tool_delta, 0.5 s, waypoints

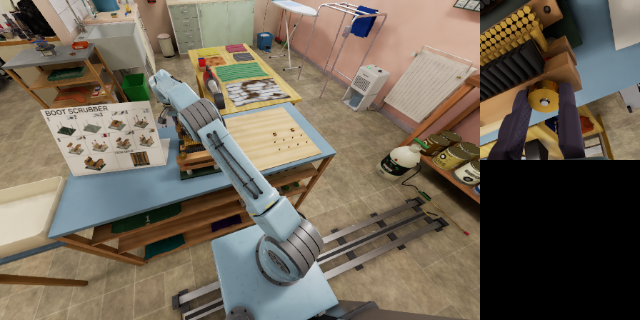R -299 520 640, 0 100 0, -100 0 1, 27. Base. Head -19 52. Camera 666, 0 78 62, 100 0 0

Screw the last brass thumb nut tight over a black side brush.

R494499500500500546473 B500500500
